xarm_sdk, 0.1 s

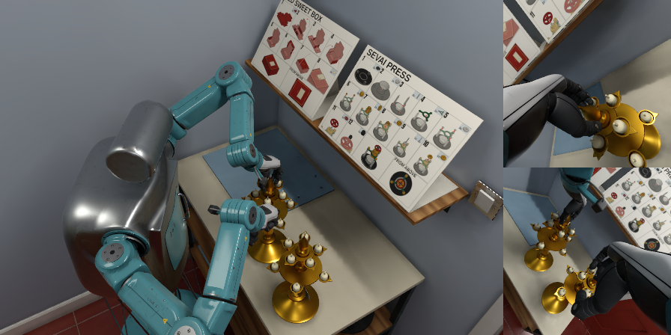R 408 -108 410, 0 0 -100, 62 78 0, 30, tips 15 15 107, 16 78 107, 6 43 74. L 422 132 350, 0 0 -100, -65 -76 0, 35, tips 15 -21 125, 23 -72 126, 6 -71 126. Base. Camera 415 -789 1347, -4 71 -71, 100 5 -1
right.set_servo_cartesian([408.3, -108.1, 409.6, -179.9, 0.1, 141.5])
right.set_gripper_position(270)
right.move_thumb(15.5, 15.4, 107.1)
right.move_index(15.9, 78.2, 107.2)
right.move_middle(6.2, 43.4, 74.1)
left.set_servo_cartesian([422.1, 131.8, 349.8, -180.0, -0.3, -40.2])
left.set_gripper_position(312)
left.move_thumb(15.3, -21.5, 124.7)
left.move_index(23.4, -72.2, 125.8)
left.move_middle(5.9, -71.3, 125.7)
base.move(0.0, 0.0, 0.0)

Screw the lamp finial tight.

right.set_servo_cartesian([408.4, -108.1, 409.5, -180.0, 0.1, 141.5])
right.set_gripper_position(268)
right.move_thumb(15.6, 15.4, 107.1)
right.move_index(16.0, 78.5, 107.2)
right.move_middle(6.2, 43.6, 74.2)
left.set_servo_cartesian([422.3, 131.7, 351.9, -180.0, -0.3, -33.2])
left.move_thumb(15.3, -21.6, 124.2)
left.move_index(23.4, -72.1, 125.8)
left.move_middle(5.8, -71.4, 125.7)
